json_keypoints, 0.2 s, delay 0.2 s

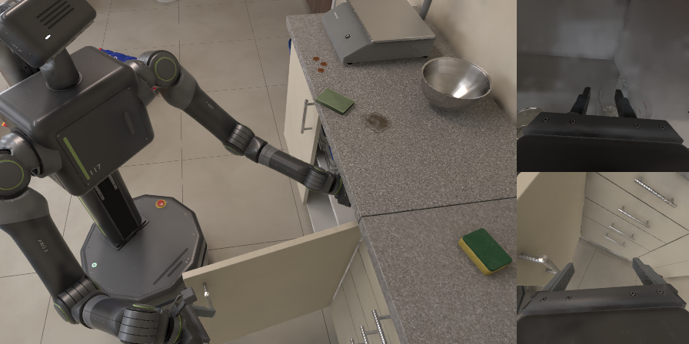R 626 -152 285, 47 52 -71, 88 -32 35, 110. L 723 489 169, 77 50 -39, 57 -82 8, 45. Camera 836 -287 1175, -37 50 -79, 80 60 0
{"right": {"points": [569.7, -215.0, 370.1, 569.2, -131.3, 262.3, 683.7, -173.1, 307.7]}, "left": {"points": [630.1, 428.6, 215.1, 741.3, 462.7, 171.0, 704.1, 515.7, 166.1]}}

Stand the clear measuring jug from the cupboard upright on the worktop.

{"right": {"points": [569.8, -215.2, 370.0, 569.3, -131.5, 262.2, 683.7, -173.3, 307.6]}, "left": {"points": [633.9, 431.0, 215.3, 744.1, 464.2, 168.3, 706.8, 517.2, 163.3]}}
